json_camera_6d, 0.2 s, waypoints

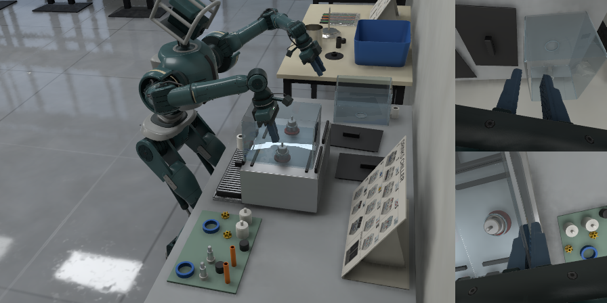R 155 -44 1624, 31 84 45, -28 53 -80, 3. L 402 -345 2143, 54 77 34, 47 -62 63, 26. Base. Camera 1158, -7 -83 -55
{"right": {"position": [0.155, -0.044, 1.624], "rotation": [0.908, -0.116, -0.402, -0.285, 0.533, -0.797], "gripper": 0.003}, "left": {"position": [0.402, -0.345, 2.143], "rotation": [-0.692, 0.180, 0.699, 0.474, -0.616, 0.629], "gripper": 0.026}, "base": [0.000, 0.000, 0.000]}

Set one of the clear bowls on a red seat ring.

{"right": {"position": [0.154, -0.041, 1.626], "rotation": [0.907, -0.114, -0.405, -0.283, 0.546, -0.789], "gripper": 0.000}, "left": {"position": [0.401, -0.346, 2.143], "rotation": [-0.692, 0.181, 0.699, 0.474, -0.616, 0.629], "gripper": 0.026}, "base": [0.000, 0.000, 0.000]}
